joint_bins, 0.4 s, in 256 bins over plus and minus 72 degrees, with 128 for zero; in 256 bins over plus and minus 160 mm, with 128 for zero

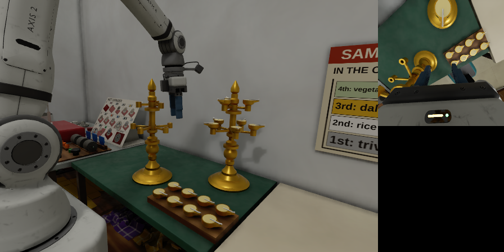R joints -2 6 114 -3 55 36, 494 9 273, 7 -4 -100, -53 -85 0, 53. Torso joints 449. Camera -26 -438 369, 78 59 -20, 61 -79 3

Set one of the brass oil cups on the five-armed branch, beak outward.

134 130 140 134 110 65 123 128
